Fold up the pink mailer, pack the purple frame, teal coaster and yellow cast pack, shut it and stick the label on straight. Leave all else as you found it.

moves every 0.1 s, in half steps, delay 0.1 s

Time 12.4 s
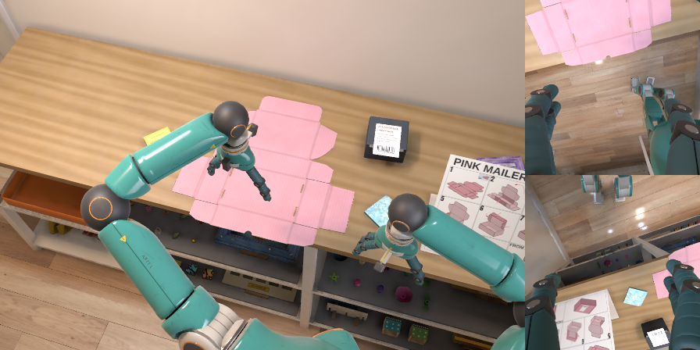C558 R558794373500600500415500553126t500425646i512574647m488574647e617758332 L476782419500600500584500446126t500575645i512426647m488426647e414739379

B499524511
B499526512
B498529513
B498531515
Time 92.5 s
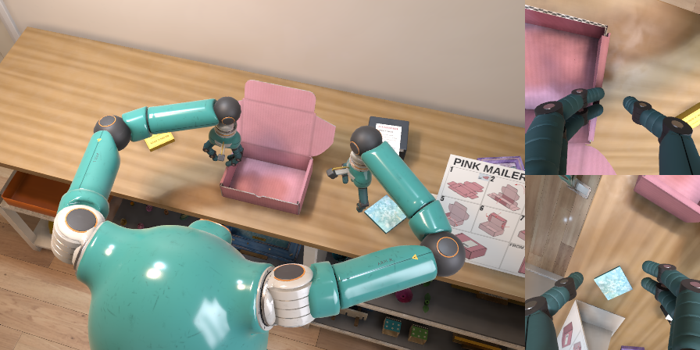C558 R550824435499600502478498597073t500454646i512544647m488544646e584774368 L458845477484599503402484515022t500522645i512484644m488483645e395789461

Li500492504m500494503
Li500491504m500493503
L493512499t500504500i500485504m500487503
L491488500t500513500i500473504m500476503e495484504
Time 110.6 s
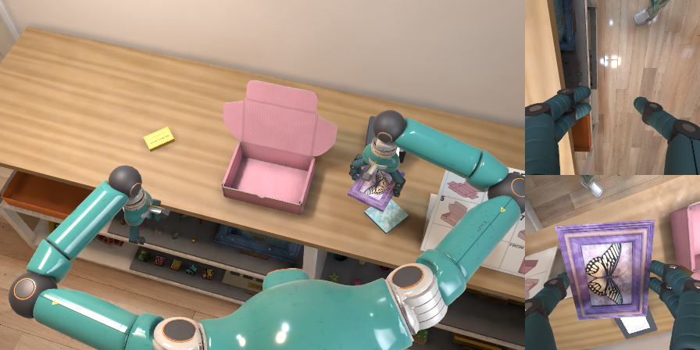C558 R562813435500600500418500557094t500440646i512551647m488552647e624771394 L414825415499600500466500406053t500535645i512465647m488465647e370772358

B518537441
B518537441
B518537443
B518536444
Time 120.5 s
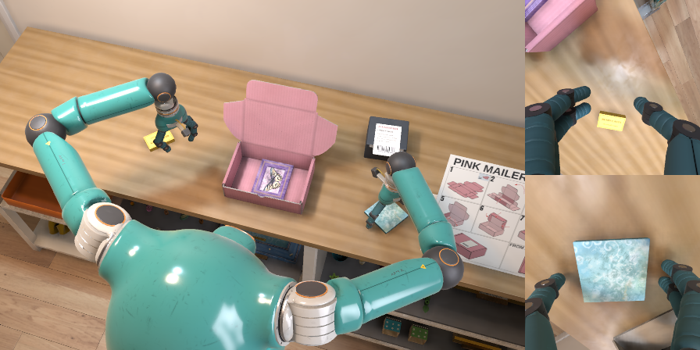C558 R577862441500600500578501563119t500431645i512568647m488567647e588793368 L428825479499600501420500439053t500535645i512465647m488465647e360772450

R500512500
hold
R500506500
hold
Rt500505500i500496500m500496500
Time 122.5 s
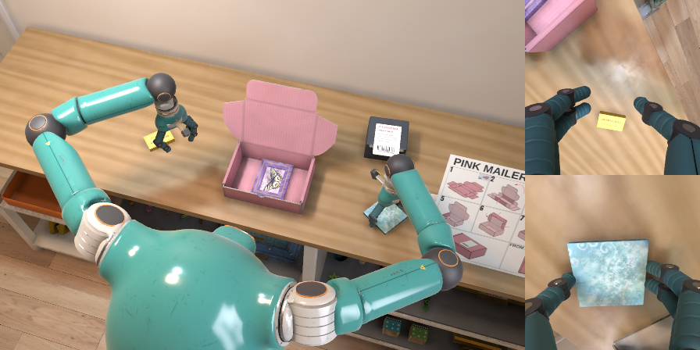C558 R577860441500600500578500563084t500446645i512547646m488547646e588793367 L428825479499600501420500439053t500535645i512465647m488465647e360772450

R498460501
R499462498
R500476500
hold
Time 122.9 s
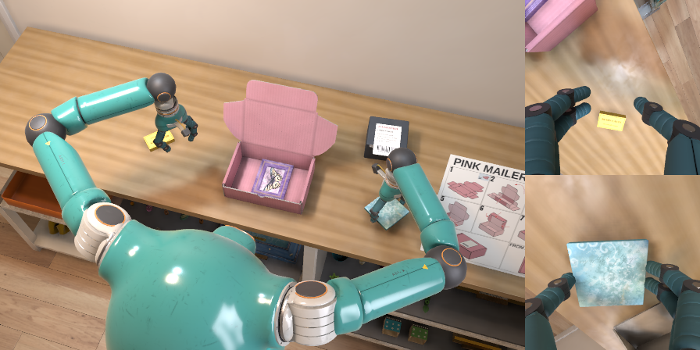C558 R576854441500600500578500563084t500445645i512547646m488547646e589790367 L428825479499600501420500439053t500535645i512465647m488465647e360772450

hold
hold
R500464500500484500500
R497428502500468500500
R477416508500452500500
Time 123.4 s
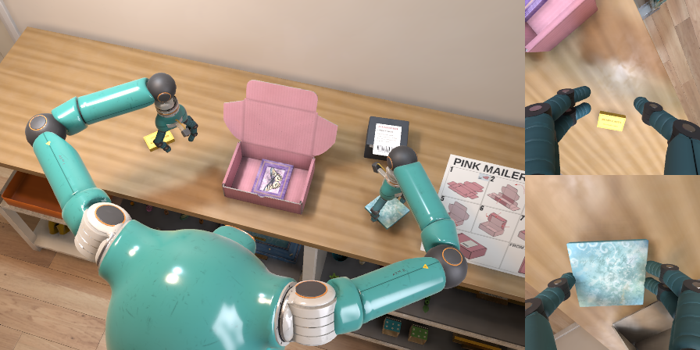C558 R576846441500600501570499571084t500445645i512547646m488547646e590786367 L428825479499600501420500439053t500535645i512465647m488465647e360772450

R453430515498440501500
R423456527498432501500
R400482533498426501500
R388494538500424500500e465502565
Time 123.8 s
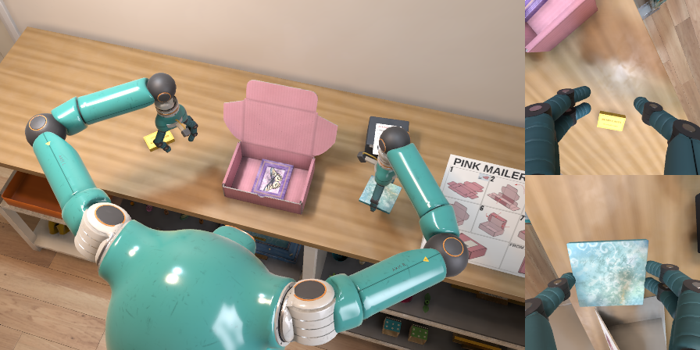C558 R564836445500600500533500594084t500445645i512547646m488547646e586784376 L428825479499600501420500439053t500535645i512465647m488465647e360772450

R385498537500424500500e458500567
R385500537500426500500e451504569
R386498539501426502500e443504571
R388502538501426502500e438504569
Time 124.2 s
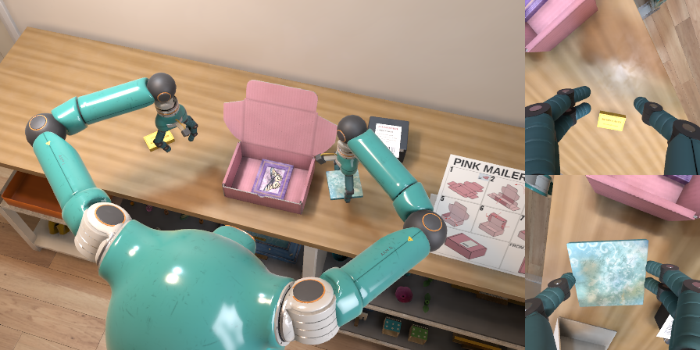C558 R538835453500600500475500597084t500445645i512547646m488547646e575784391 L428825479499600501420500439053t500535645i512465647m488465647e360772450

R388498538501426502500
R385498537500426500500
R386500539500426500500
R388500538501426502500
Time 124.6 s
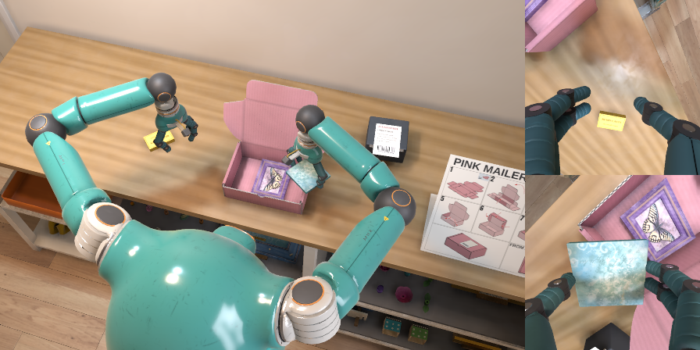C558 R513835462500600500427500568084t500445645i512547646m488547646e558784406 L428825479499600501420500439053t500535645i512465647m488465647e360772450

R393506535501430502500
R427528525502450499500
R460552515502472499500
R485566506501488502500
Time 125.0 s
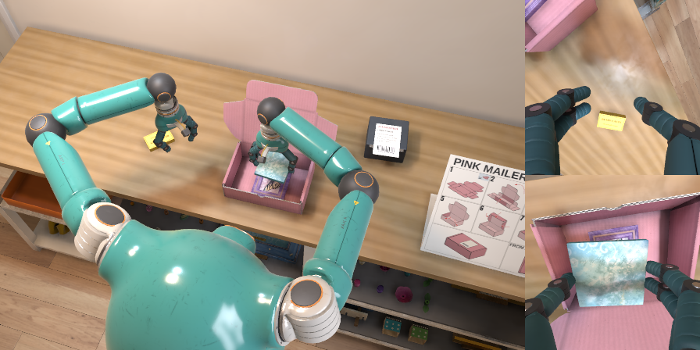C558 R494839468500600500405501530084t500445645i512547646m488547646e543786413 L428825479499600501420500439053t500535645i512465647m488465647e360772450

R497566504
R503556505
R501542506e493514499
R504532507
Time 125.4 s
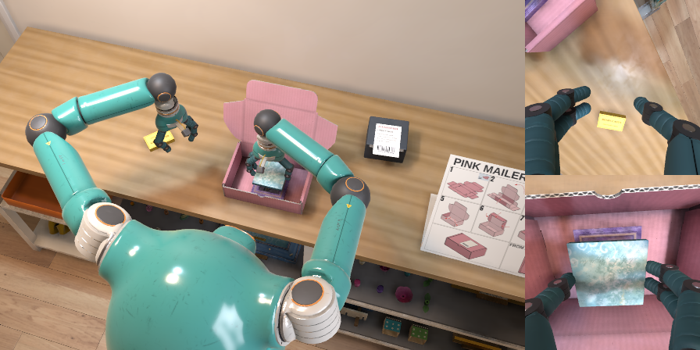C558 R493854470499600500404500527084t500445645i512547646m488547646e541792412 L428825479499600501420500439053t500535645i512465647m488465647e360772450

R505526509
R503516505
hold
hold
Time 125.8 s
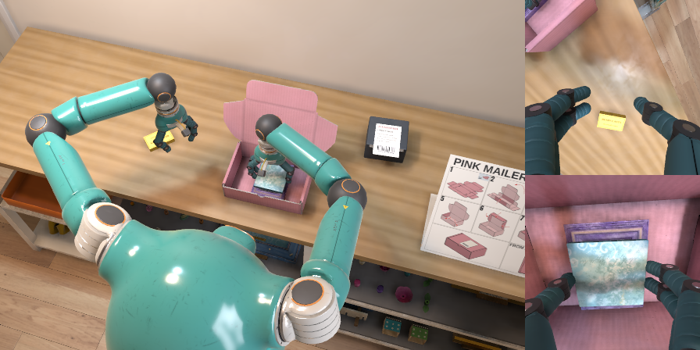C558 R493857471499600500404499527084t500445645i512547646m488547646e540793412 L428825479499600501420500439053t500535645i512465647m488465647e360772450

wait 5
R502500499t500509501i500492500m500492500
Rt500499500i500500501m500500501
R500500500t500499500i500502500m500502500
Rt500498500i500503500m500503500
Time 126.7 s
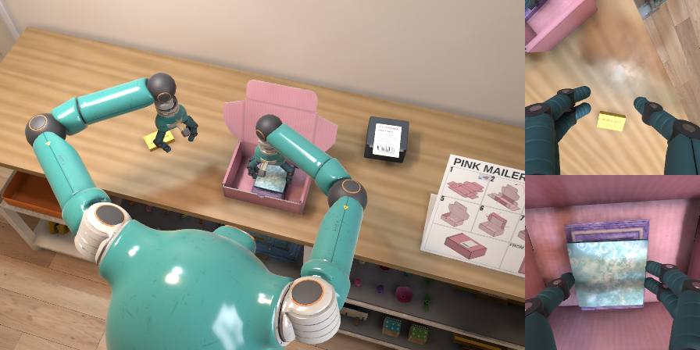C558 R494857471499600500404499527087t500444645i512548647m488548647e541793412 L428825479499600501420500439053t500535645i512465647m488465647e360772450

Rt500497500i500504500m500504500
Rt500494500i500508500m500509500
Rt500492500i500512500m500513500
Rt500495500m500510500
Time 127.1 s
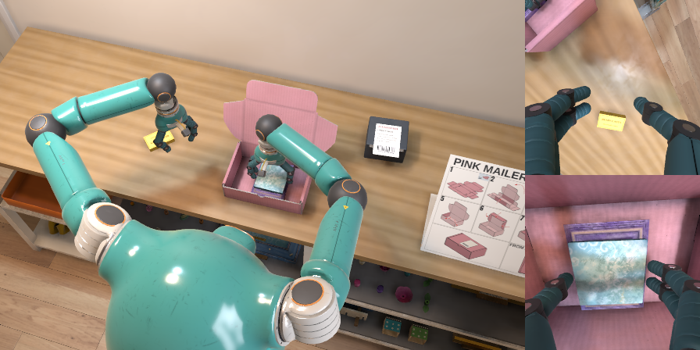C558 R493857471499600500404499527098t500439645i512554647m488554647e541793412 L428825479499600501420500439053t500535645i512465647m488465647e360772450

Rt500498500
Rt500501500
hold
hold
hold
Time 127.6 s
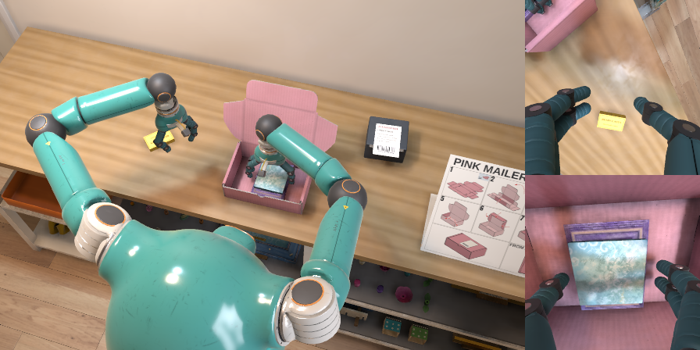C558 R493857471499600500404499527108t500436645i512562647m488562647e541793412 L428825479499600501420500439053t500535645i512465647m488465647e360772450

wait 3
R500462500 Lt500509500i500492500m500492500
R502422499 Lt500515500i500486500m500486500
R507406496502502499500
R518414487499508498500 L493502504500506500500
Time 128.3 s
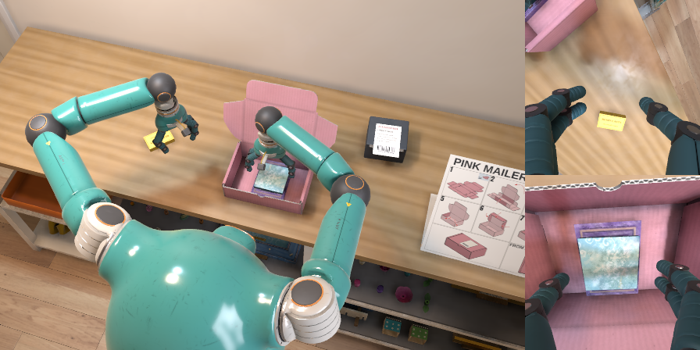C558 R494844470500600501404499528108t500436645i512562647m488562647e543787413 L428825479499600501420500439076t500547646i512455647m488454647e360772450

R545434470499520498500 L462512530500536500500
R569456455500532500500e577480466 L429520558501568502500i500498500
R584474446498538501500e588488453 L418524567501582502500
R589482441498540501500 L418526567501586502500
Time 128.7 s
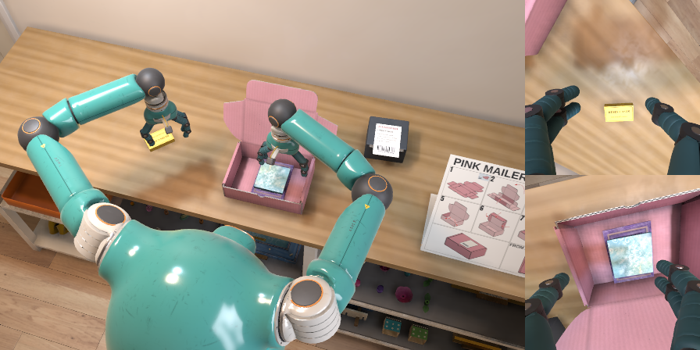C558 R508832461500600501412500548108t500436645i512562647m488562647e559782406 L416829489500600501402500478082t500550645i512451647m488451647e355772446

R592490439498542501500 L432530563501588502500
R594488438499542498500 L451530560503590501500
R597488436499542498500 L474536556503590501500
R596488437500542500500 L493540550502590503500
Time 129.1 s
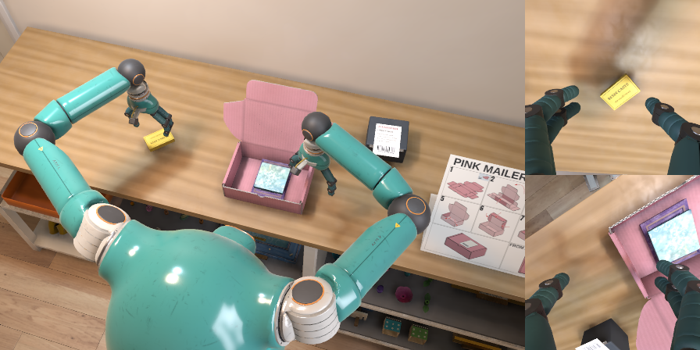C558 R529830448501600501432499573108t500436645i512562647m488562647e577781390 L404836502501600500410501543082t500550645i512451647m488451647e355775446

R596488437498542501500 L507542544502592503500
R596488437497542499500 L510540543503590501500
R596488437499542498500e549474411 L507526528503560501500
R594488438500542500500e541470406 L504510511e510500506
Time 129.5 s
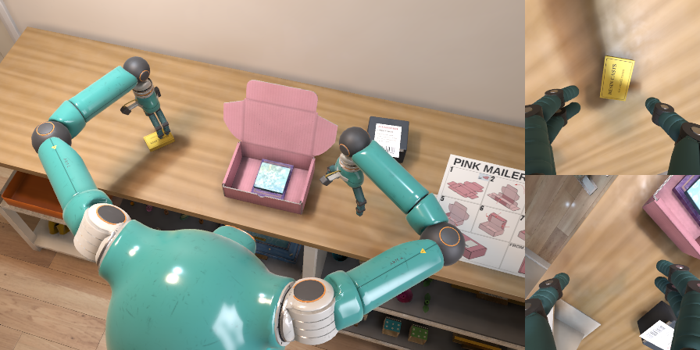C558 R550827434501600501459499591108t500436645i512562647m488562647e590778370 L406844511500600500450501587082t500550645i512451647m488451647e362781451

R596488437500544500500e534470405 L503502501501504502500e503494501
R594486438500542500500
R562494459497528499500 L499502498500500500500
R522496486
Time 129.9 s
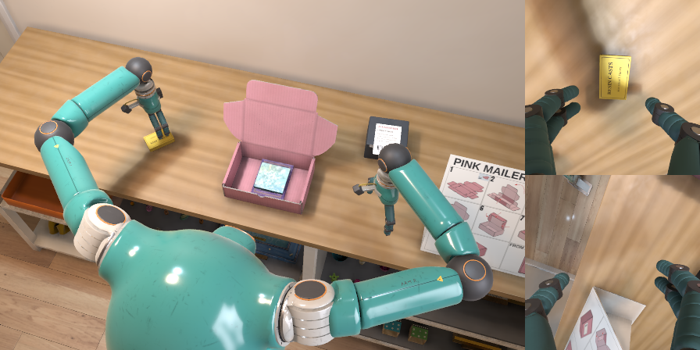C558 R568825422501600501487499599108t500436645i512562647m488562647e595772352 L406844511500600500452500588082t500550645i512451647m488451647e362780451

R500500500
hold
hold
hold
hold
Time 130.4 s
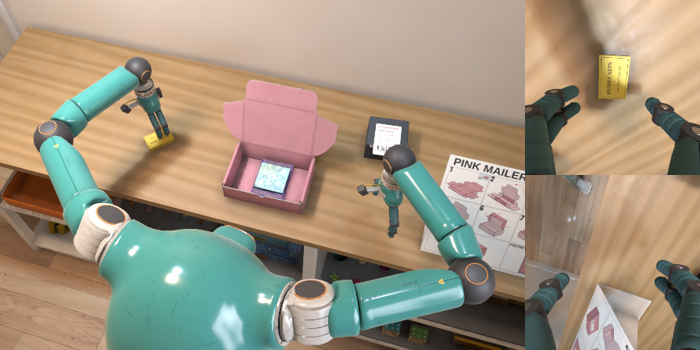C558 R568825421501600500487500599108t500436645i512562647m488562647e595772352 L406844511500600500452500588082t500550645i512451647m488451647e362780451

L501498502
hold
hold
hold
L497530499500498500500
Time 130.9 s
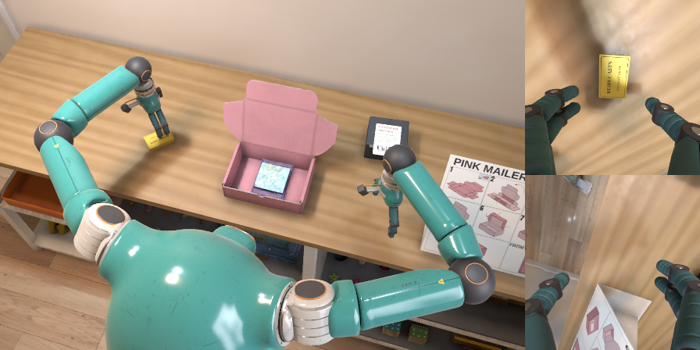C558 R568825422501600500487500599108t500436645i512562647m488562647e595772352 L406844511500600500452500587082t500550645i512451647m488451647e362780451

L492558498
L490568499500498500500
L491560500
L495552498
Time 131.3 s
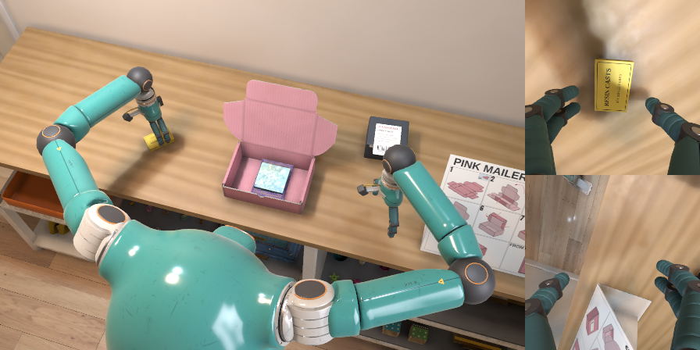C558 R568825422501600500487500599108t500436645i512562647m488562647e595772352 L404857511500600500450500587082t500550645i512451647m488451647e362786451

L497542499
L500532500
L502524499
L500514500
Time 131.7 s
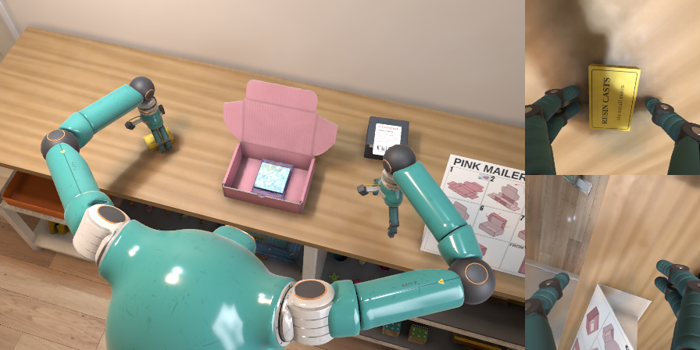C558 R568825422501600500487500599108t500436645i512562647m488562647e595772352 L404863511500600500450500587082t500550645i512451646m488451647e363789451

hold
hold
hold
L499506498t500495500i500505501m500505500
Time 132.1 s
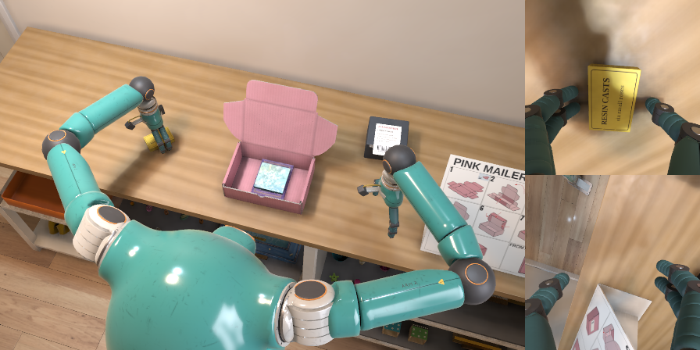C558 R568825421501600500487500599108t500436645i512562647m488562647e595772352 L404864511501600499450501587082t500550645i512450646m488451646e364790451

L499502498t500487500i500513501m500512500
L500502500m500512500
Li500512500m500512500
Lt500492500i500512500m500512500
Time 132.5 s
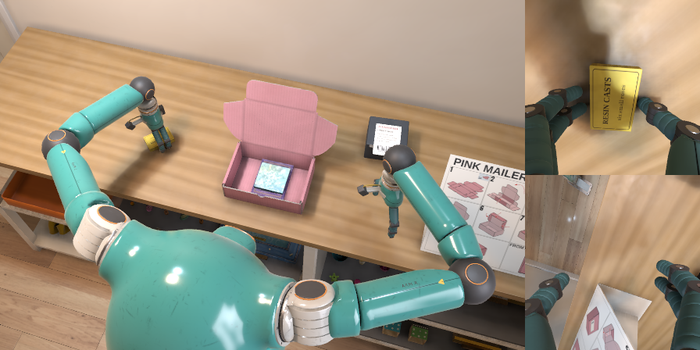C558 R568825421501600500487500599108t500436645i512562647m488562647e595772352 L404863510500600499450501587061t500538646i512458647m488463646e363789451

Lt500489500i500512500m500512500
Lt500488500i500512500m500508500
Lt500501500i500512500m500499500
Lt500499499i500504500m500501499
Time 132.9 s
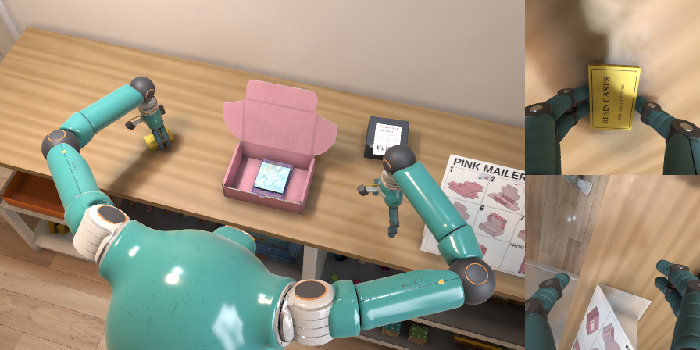C558 R568825421501600500487500599108t500436645i512562647m488562647e595772352 L404863511500600500450500587051t500534646i512466647m488466647e363789451

Lt500492498i500504499m500506499
Lt500484496i500507498m500511498
Lt500480495i500511498m500514497
L497500499t500482496i500512498
L497486499m500515497
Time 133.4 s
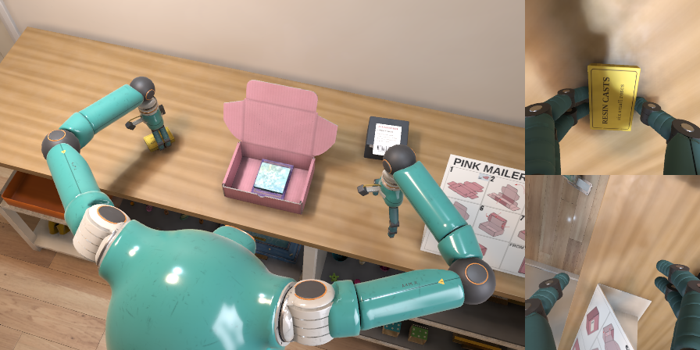C558 R568825422501600500487500599108t500436645i512562647m488562647e595772352 L404863510500600500450500587049t500533645i512466646m488466647e363789451

L498470501t500484496
L500458500
L502462499
L500476500
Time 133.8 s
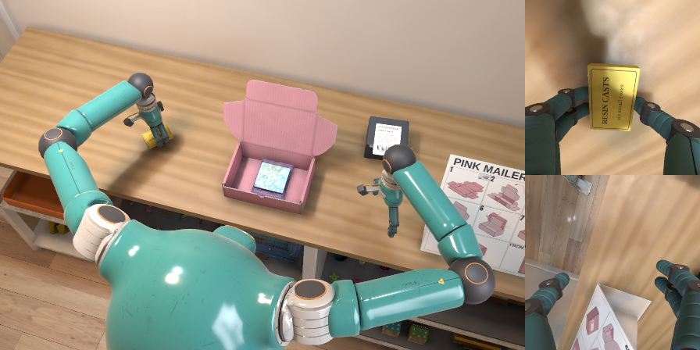C558 R568825422501600500487500599108t500436645i512562647m488562647e595772352 L404857510500600500450500587049t500533645i512466646m488466647e362786450

hold
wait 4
L500502500
hold
hold
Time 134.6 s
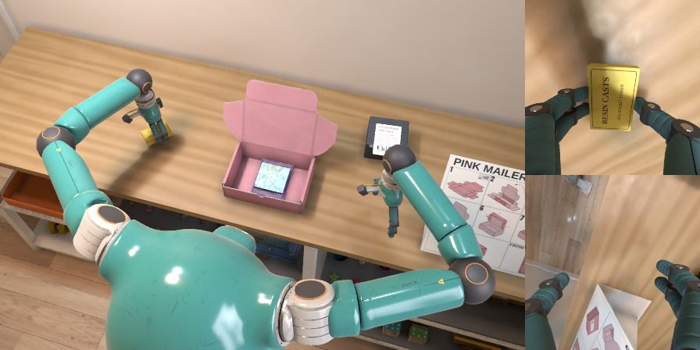C558 R568825422501600500487500599108t500436645i512562647m488562647e595772352 L404855510500600500450500587049t500533645i512466646m488466647e362785450

hold
L500464500500494500500
L499428498500486500500e491460500
L495412482500472500500
L495422462497458499500
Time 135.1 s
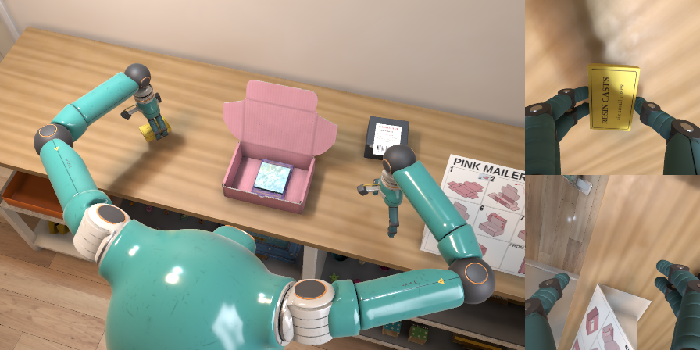C558 R568825422501600500487500599108t500436645i512562647m488562647e595772352 L404845510500600501444499583049t500533645i512466646m488467647e359779449

L521450443499450498500
L556480428499450498500
L585496434497462499500
L604500449497476499500
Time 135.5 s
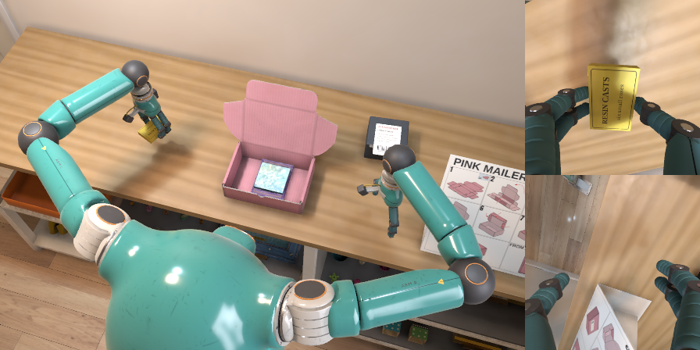C558 R568825422501600500487500599108t500436645i512562647m488562647e595772352 L411836497500600501418499558049t500533645i512466646m488467647e357776448

L614502459497484499500
L615502460497486499500
L615500460497488499500e576518538
L614500461499488498500
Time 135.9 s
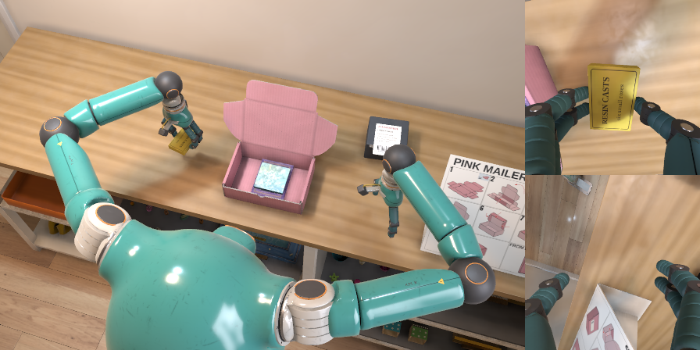C558 R568825422501600500487500599108t500436645i512562647m488562647e595772352 L439836486500600500411500546049t500533645i512466646m488467647e372781456

L614502461500488500500
L614504459500488500500
L614500461499488498500
L614502461499488498500
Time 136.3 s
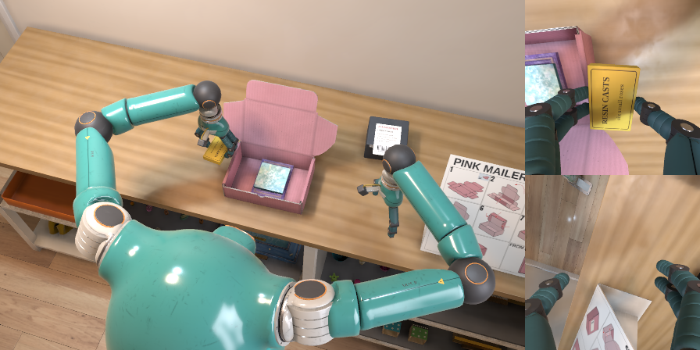C558 R568825422501600500487500599108t500436645i512562647m488562647e595772352 L465836478500600500407500537049t500533645i512466646m488467647e393785462

L614502461500488500500
L611504461500488500500
L593518469499490498500
L570536477499492498500
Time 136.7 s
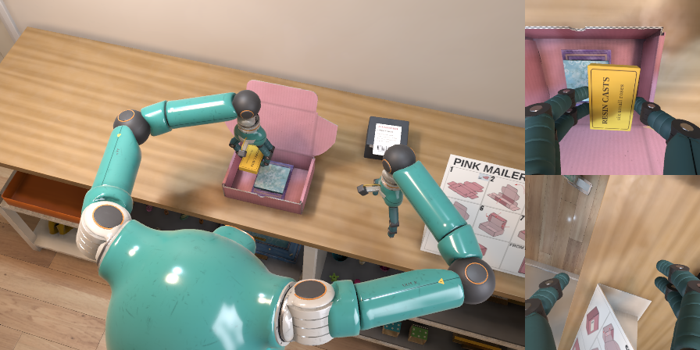C558 R568825422501600500487500599108t500436645i512562647m488562647e595772352 L486838471500600500405500530049t500533645i512466646m488466647e415788462

R500500500 L537554488
L512562498e509524492
L503556505
L502542508502500499500
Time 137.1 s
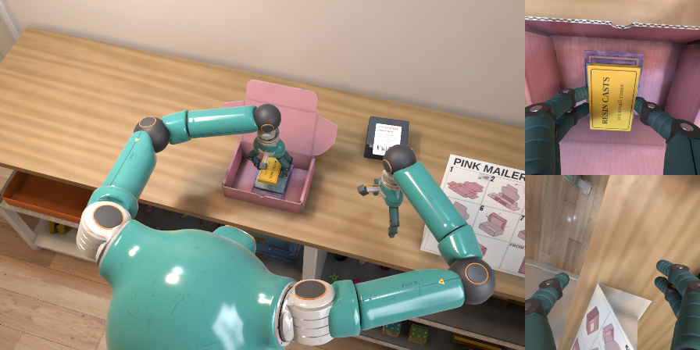C558 R568825422501600500487500599108t500436645i512562647m488562647e595772352 L493849469500600499404500527049t500533645i512466646m488467647e420793460

L500536509
L501528511
L501516506
hold
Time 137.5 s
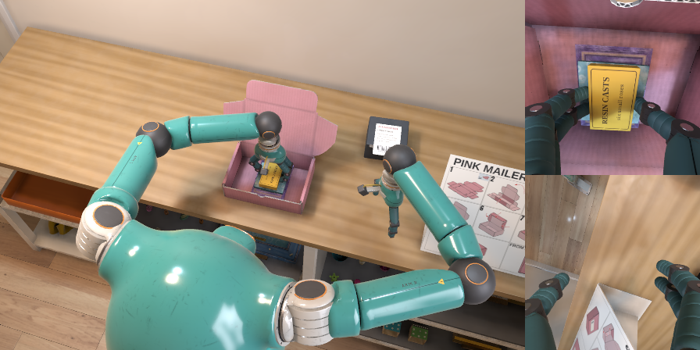C558 R568825422501600500487500599108t500436645i512562647m488562647e595772352 L494857471500600500404500527049t500533645i512466646m488467647e420796460

hold
hold
Lt500488498i500509499m500511498
Lt500496500i500503500m500504500
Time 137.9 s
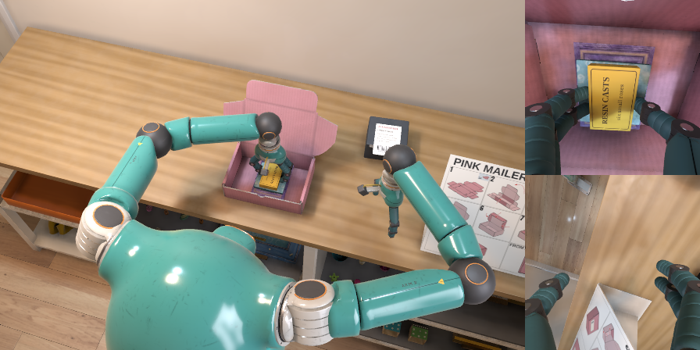C558 R568825422501600500487500599108t500436645i512562647m488562647e595772352 L494857471500600500404500527049t500533645i512466646m488466647e420796459

Lt500501500i500499500m500499500
Lt500502500i500498500m500498500
Lt500503500i500497500m500497500
Lt500503500i500496500m500496500
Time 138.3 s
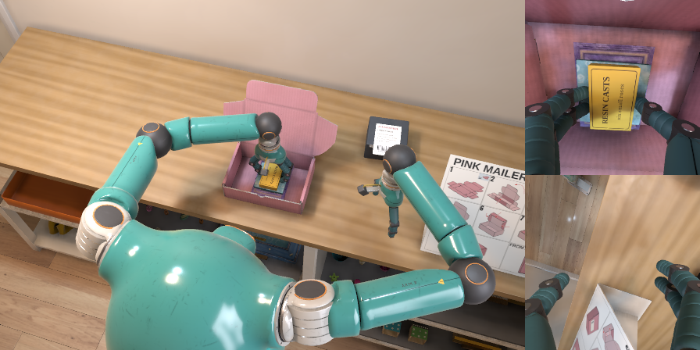C558 R568825422501600500487500599108t500436645i512562647m488562647e595772352 L493857471500600500404500527054t500536646i512464647m488464647e420796460

Lt500510500i500491500m500491500
Li500493500m500493500
Lt500506500
hold
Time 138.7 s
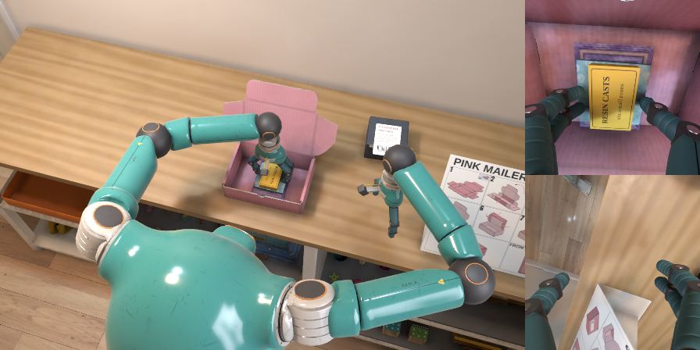C558 R568825422501600500487500599108t500436645i512562647m488562647e595772352 L493857471500600500404500527071t500545646i512457647m488457647e420796460

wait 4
R490490531501514506500t500509500i500492500m500492500 L499460494t500495500i500505500m500505500
R480478562501528513500t500513500i500488500m500489500 L496420489500498500500
R477474573502532515500i500488500m500489500 L490404490497494499500i500505500
R476476571502532515500t500507500i500488500m500489500 L479410491495486498500t500495500i500505500m500505500
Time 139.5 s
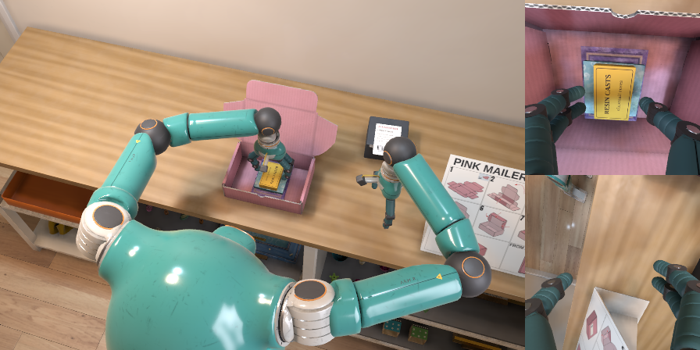C558 R565822430495600501500499600091t500446645i512553647m488554647e593774361 L493845469500600500403500526063t500541646i512460647m488460647e419790461

R476476568502534515500t500504500i500488500m500489500 L456416504491462496500t500499500i500501500m500501500
R477476570502534515500t500504500i500488500m500489500 L431430516484438493500t500492498i500506499m500506499e424476513
R476476571502532515500t500506500i500489500m500488500 L415444525479424491500t500497500i500503500m500503500e404484505
R476474571502532515500t500508500i500495500m500495500 L413454528478420489500t500493499i500506499m500506499
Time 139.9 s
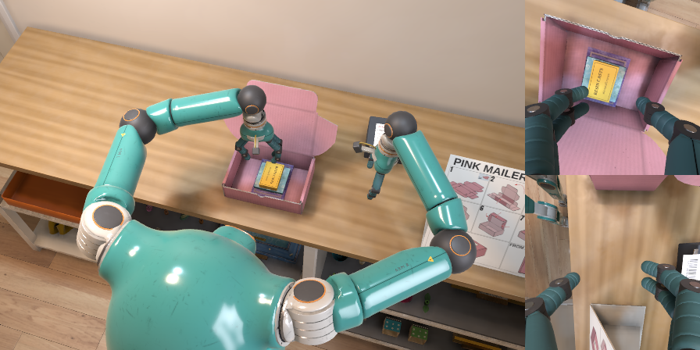C558 R560817446483598504526501597072t500451645i512540647m488542647e588775374 L482828471506600493401506491054t500536645i512465646m488464646e403784463

R475474569502532515500t500509500i500496500m500495500 L413456528478418489500t500501500i500500501m500501500
R475482569502532515500t500509500m500497500 L411460529475416489500
R475482569503532514500t500502500i500496500m500495500 L417460533478418489500m500498500
R471482567503532514500t500510498i500490498m500489498 L430464539478420489500
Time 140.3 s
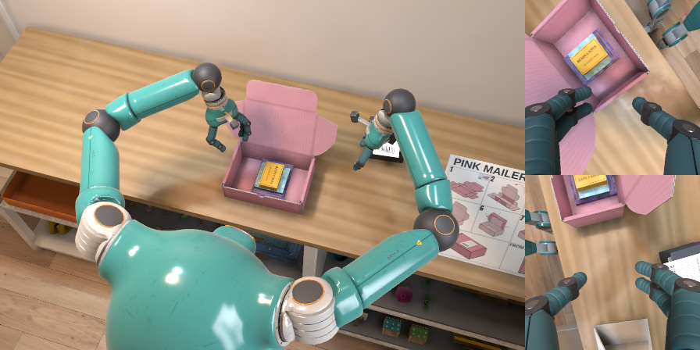C558 R554811462473596510548505587056t500461645i512535647m488535647e581774385 L463818477522597486426507433051t500535645i512466647m488467646e381783460

R467490564502532515500t500503500i500498500m500498500 L459472553478418489500
R467498564502532515500i500502500m500502500 L491482569478418489500t500500501
R466502562501532513500i500505501 L519490583478418489500
R464502562502530512500e470498533 L536492592480418488500e533494514
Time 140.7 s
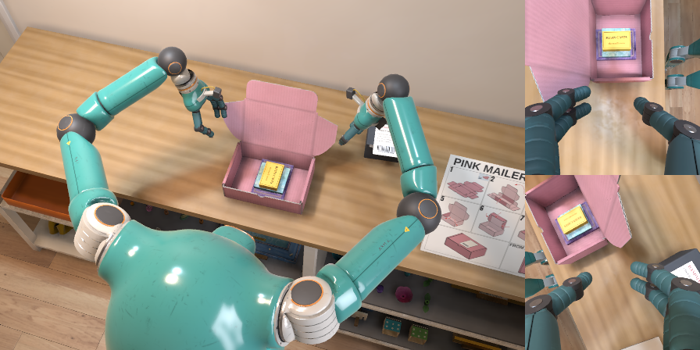C558 R546809476466592518567511573050t500465645i512532646m488532647e573775395 L456813490538592489481497402053t500535645i512465647m488465646e376782458

R464502562503530514500 L542494596481418490500
R465502556503530514500 L540496588482424492500
R478502535502518508500 L526498554490452494500
L510500517
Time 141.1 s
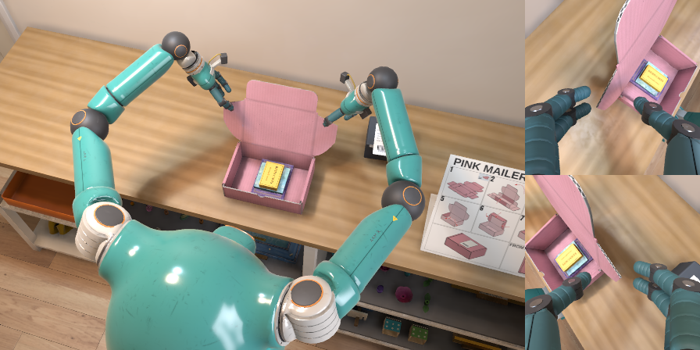C558 R538810489461588527580518557052t500465645i512534647m488534647e567775401 L465812509547589501536482409053t500535646i512465647m488465646e385781461

L503500501502498499500
L501500497
R497506499 L501504497
R485526494 L508526486
